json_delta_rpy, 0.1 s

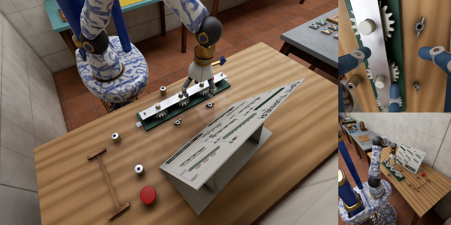R 435 267 929, -6 1 -100, 81 -58 -5, 79, tips 0 -48 147, 41 24 146, -41 24 147. Base. Camera 773 -45 1423, -51 26 -82, 52 85 -5

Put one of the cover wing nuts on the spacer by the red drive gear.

{"arm": {"position": {"x": 2.7, "y": 2.2, "z": 0.0}, "rotation": {"roll": 0.3, "pitch": -0.4, "yaw": 8.2}}}
